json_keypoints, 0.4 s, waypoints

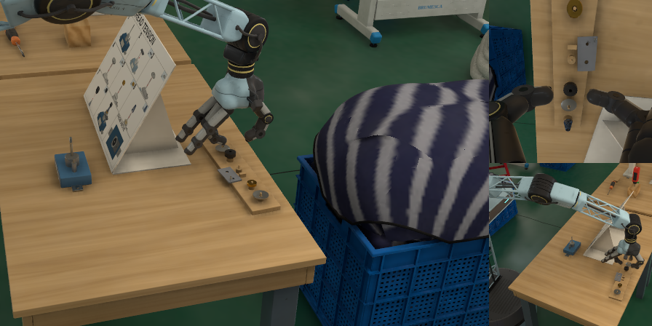R 953 47 78, -1 1 -100, -100 4 1, 46, tips 0 -36 158, 30 125 157, 0 33 160, -30 124 157. Camera 251 -1349 952, 40 76 -51, 90 -43 6
{"arm": {"points": [954.7, 46.2, 198.4, 986.1, 45.8, 78.1, 920.6, 48.6, 78.8], "thumb": [0.0, -35.7, 157.9], "index": [30.3, 124.8, 156.7], "middle": [0.0, 33.1, 160.0], "ring": [-30.3, 124.5, 156.6]}}

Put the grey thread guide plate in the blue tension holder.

{"arm": {"points": [958.2, 46.7, 135.6, 991.1, 46.3, 15.6, 925.3, 48.6, 15.6], "thumb": [0.0, -35.9, 157.9], "index": [30.3, 124.6, 157.2], "middle": [0.0, 33.6, 159.8]}}
